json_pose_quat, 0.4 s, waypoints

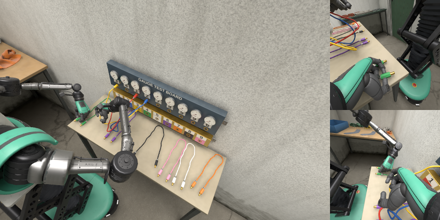R 379 -94 163, -45 15 -88, 33 94 -1, 15, tips 18 26 107, 17 68 108, 6 43 74, -10 40 66, -21 39 59. L 367 128 -5, -45 9 -89, 19 98 1, 1, tips 18 -36 105, 22 -61 107, 6 -44 68, -10 -40 61, -21 -40 55. Base. Camera 48 -645 967, 58 26 -77, 50 -86 8
{"right": {"position": [0.379, -0.094, 0.163], "rotation": [0.242, -0.162, -0.956, -0.037], "gripper": 0.015, "thumb": [0.018, 0.026, 0.107], "index": [0.017, 0.068, 0.108], "middle": [0.006, 0.043, 0.074], "ring": [-0.010, 0.040, 0.066], "little": [-0.021, 0.039, 0.059]}, "left": {"position": [0.367, 0.128, -0.005], "rotation": [0.236, -0.090, -0.967, -0.026], "gripper": 0.001, "thumb": [0.018, -0.036, 0.105], "index": [0.022, -0.061, 0.107], "middle": [0.006, -0.044, 0.068], "ring": [-0.010, -0.040, 0.061], "little": [-0.021, -0.040, 0.055]}, "base": [0.000, 0.000, 0.000]}

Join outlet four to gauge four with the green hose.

{"right": {"index": [0.017, 0.069, 0.107], "middle": [0.006, 0.043, 0.075]}, "left": {"position": [0.367, 0.128, 0.000], "rotation": [0.236, -0.095, -0.967, -0.027], "gripper": 0.000, "thumb": [0.019, -0.046, 0.100], "index": [0.020, -0.050, 0.102], "middle": [0.006, -0.044, 0.063], "ring": [-0.010, -0.041, 0.057], "little": [-0.021, -0.041, 0.052]}, "base": [0.000, 0.000, 0.001]}
